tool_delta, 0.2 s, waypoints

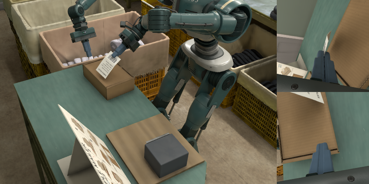R -222 841 1340, 27 87 -41, -82 -1 -57, 0. L -91 795 1262, -68 55 -48, 36 83 43, 0. Base. Camera 966, 1 62 78, 100 -2 0

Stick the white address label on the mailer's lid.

R500501500 L553535509514504516501 B500500500
